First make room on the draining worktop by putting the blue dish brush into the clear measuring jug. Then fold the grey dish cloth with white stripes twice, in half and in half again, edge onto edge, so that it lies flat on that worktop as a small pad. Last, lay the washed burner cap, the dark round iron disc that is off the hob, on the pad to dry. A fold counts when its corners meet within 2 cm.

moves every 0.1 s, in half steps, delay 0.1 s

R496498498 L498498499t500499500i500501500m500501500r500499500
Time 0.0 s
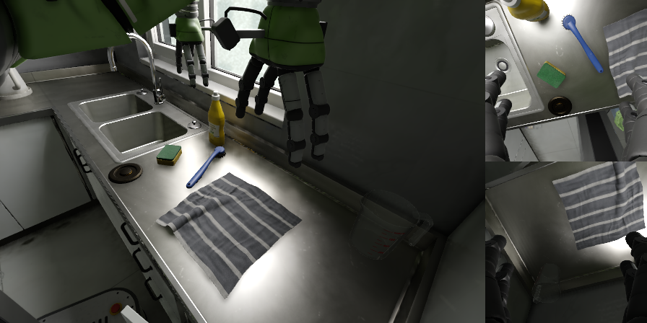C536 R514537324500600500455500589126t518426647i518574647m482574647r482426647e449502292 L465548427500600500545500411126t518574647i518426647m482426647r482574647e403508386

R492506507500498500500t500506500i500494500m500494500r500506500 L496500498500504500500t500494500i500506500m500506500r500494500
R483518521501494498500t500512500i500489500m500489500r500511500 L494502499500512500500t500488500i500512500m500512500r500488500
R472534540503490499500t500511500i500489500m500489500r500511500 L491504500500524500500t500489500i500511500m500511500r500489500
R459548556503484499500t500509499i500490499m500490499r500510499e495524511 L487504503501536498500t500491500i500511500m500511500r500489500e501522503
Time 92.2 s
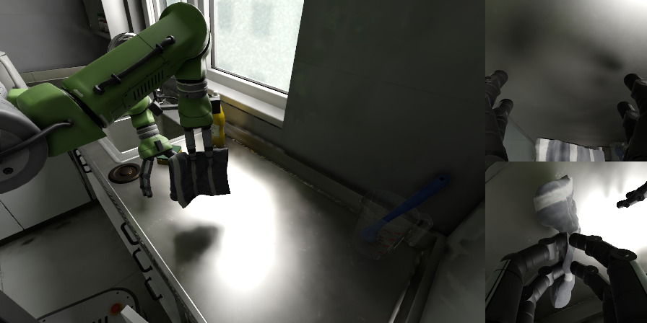C536 R480576363503600504481497598001t518494647i518511647m482510647r482494647e431533302 L449618384533588466570500571126t518572647i518428646m482428646r482572646e366546362

R526500511503532499500 L508498511
R527502513504532500500 L506498510
R526500515504532500500 L507498508
R525498517505532498500 L507498508
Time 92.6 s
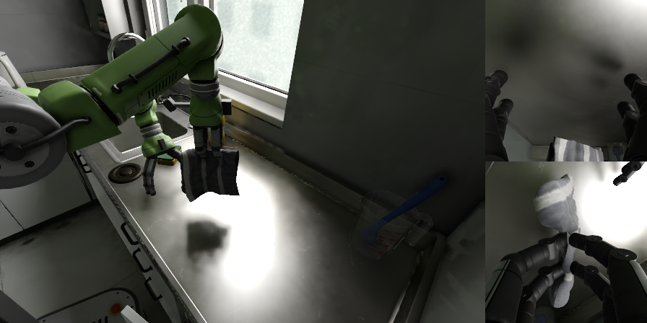C536 R486576366504600505504495600000t518494647i518511647m482510647r482494647e434532305 L451618386533588466570500571126t518572647i518428646m482428646r482572646e368546363

R523500516505532498500 L507500508
R525500517506530501500 L507500508
R525500517506530501500 L507498508
R525500517506532501500 L507498508
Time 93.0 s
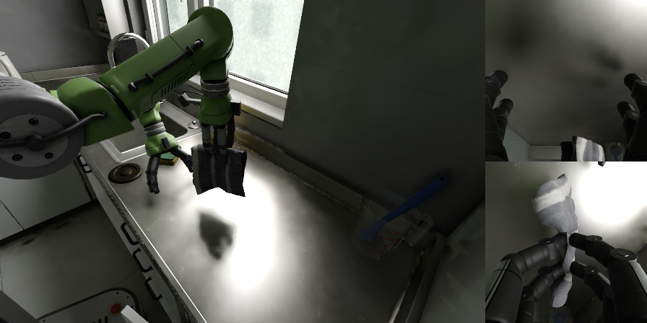C536 R491576370505600507527491596000t518494647i518511647m482510647r482494647e438531308 L453618389534588467570500571126t518572647i518428646m482428646r482572646e370546365

R525500517504532500500 L507498508
R525498517505532498500 L509498509
R523498516505530498500 L507498508
R517500511504524500500 L506498505
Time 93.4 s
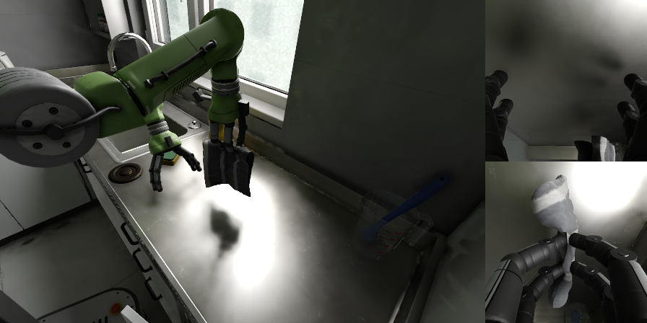C536 R497577374507599509548488587000t518494647i518511647m482510647r482494647e442530311 L455618391533588466570500571126t518572647i518428646m482428646r482572646e372546367

R512498508504518500500 L504498502
R505500503
L498498499
R499498497500500500500
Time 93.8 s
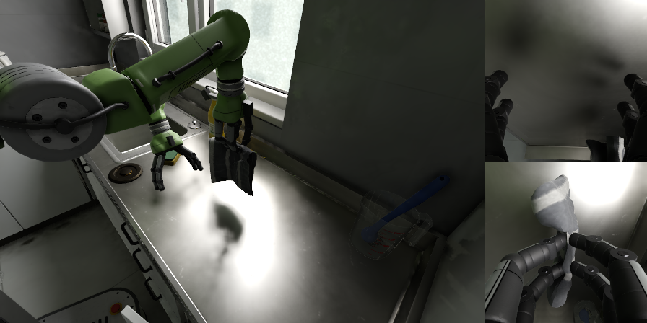C536 R500577376508599510557487581000t518494647i518511647m482510647r482494647e443529313 L455618391533588466570500571126t518572647i518428646m482428646r482572646e374545367

hold
hold
hold
hold
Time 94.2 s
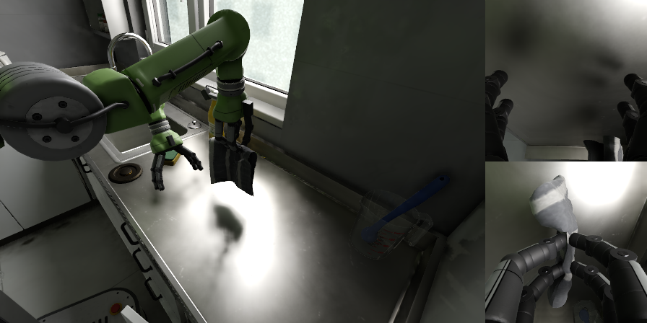C536 R500577376508599510557487581000t518494647i518511647m482510647r482494647e444528313 L455618392533588467570500571126t518572647i518428646m482428646r482572646e374545368

hold
hold
hold
hold
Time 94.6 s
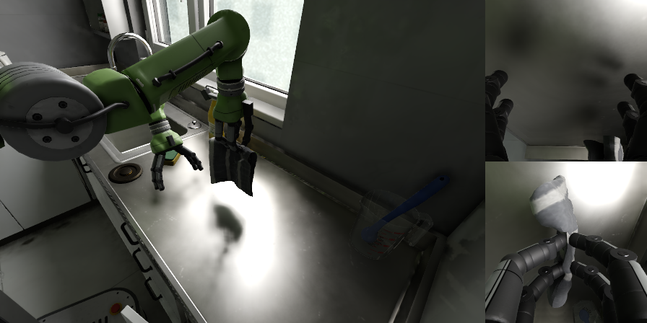C536 R500577376508599510557487581000t518494647i518511647m482510647r482494647e444528313 L455618392533588467570500571126t518572647i518428646m482428646r482572646e374545367

hold
hold
hold
hold
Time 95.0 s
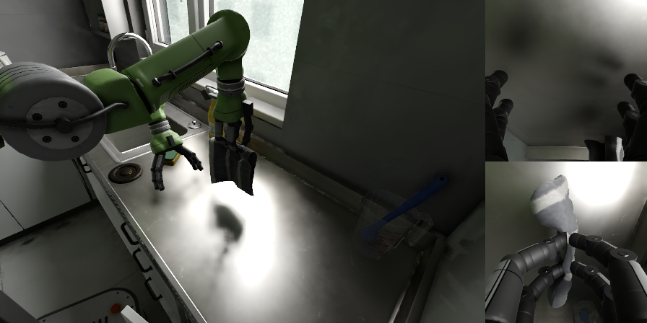C536 R500577376508599510557487581000t518494647i518511647m482510647r482494647e444528313 L455618392533588467570500571126t518572647i518428646m482428646r482572646e374545367

hold
hold
hold
hold
hold
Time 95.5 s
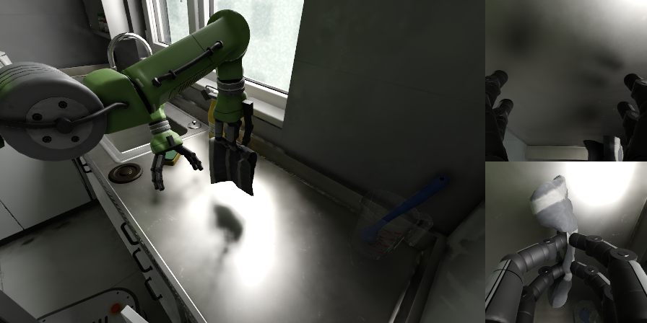C536 R500577376508599510557487581000t518494647i518511647m482510647r482494647e444528313 L455618392533588467570500571126t518572647i518428646m482428646r482572646e374545367

hold
R491514500502500496500
R485532504501502494500
R483544498503502490500
R489544490503502488500
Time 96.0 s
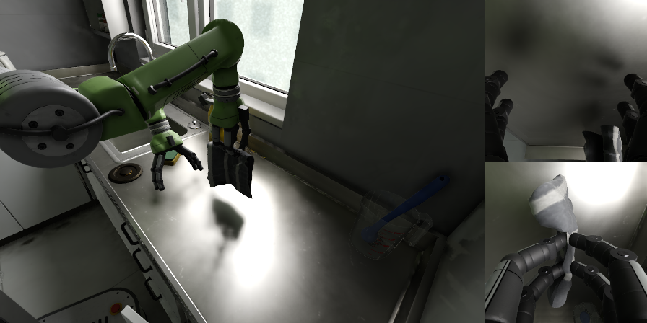C536 R498581377511599511557485581000t518494647i518511647m482510647r482494647e442531312 L455618392533588467570500571126t518572647i518428646m482428646r482572646e374545367

R495542478506502487500
R504532469507502490500
R510520461506500492500
R515514456507500495500
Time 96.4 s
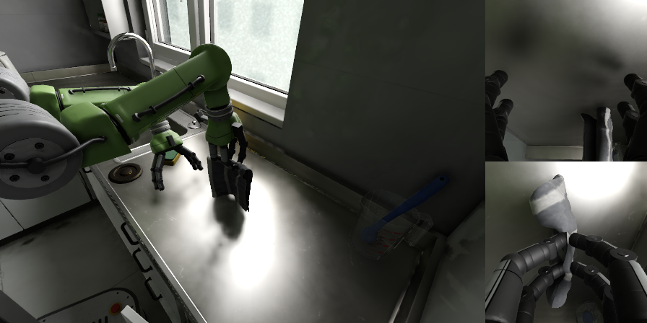C536 R498589372518597514557478579000t518494647i518511647m482510647r482494647e436538306 L455618392534588467570500571126t518572647i518428646m482428646r482572646e374545368

R516510454507500495500
R516508454507500495500
R514506458504500495500
R511506463504500497500
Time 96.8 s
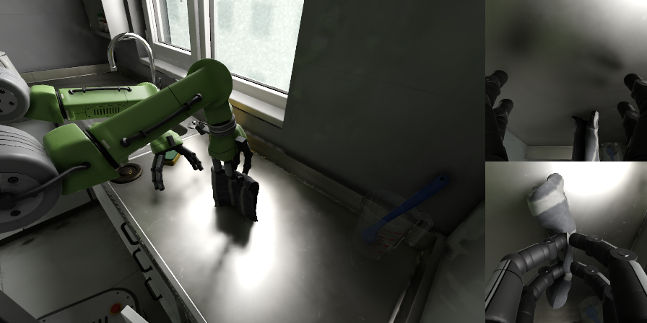C536 R502591363522596519555472578000t518494647i518511647m482510647r482494647e434542299 L455618392533588467570500571126t518572647i518428646m482428646r482572646e374545368

R506504478
R502502492501500498500
hold
hold
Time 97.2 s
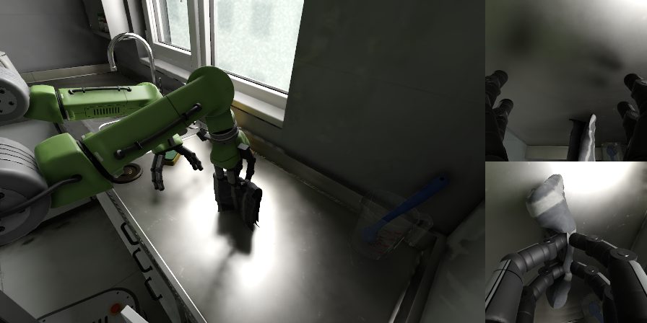C536 R503592360523595520555470578000t518494647i518511647m482510647r482494647e432544295 L455618391533588467570500571126t518572647i518428646m482428646r482572646e374545368

R498498499
hold
R499498497
hold
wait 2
